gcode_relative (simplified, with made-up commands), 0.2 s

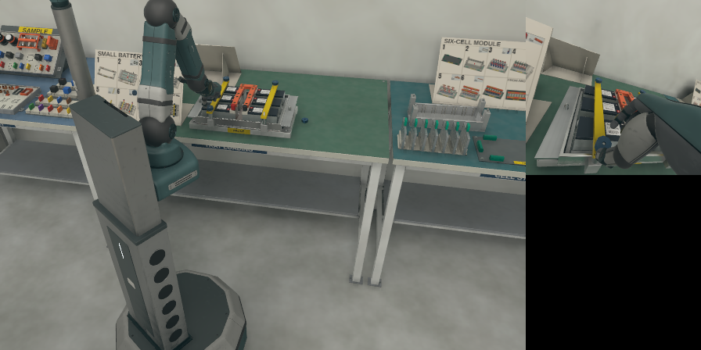R 462 246 995, 6 35 -93, 99 10 11, 25, tips 15 19 125, 15 75 125, 7 44 74. Base. Camera -553 -1097 1947, 54 56 -63, 71 -71 -1

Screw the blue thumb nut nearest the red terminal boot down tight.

G91 G1 X0.1 Y0.2 Z1.3 A-7.8 B-2.2 C8.6 S25.4
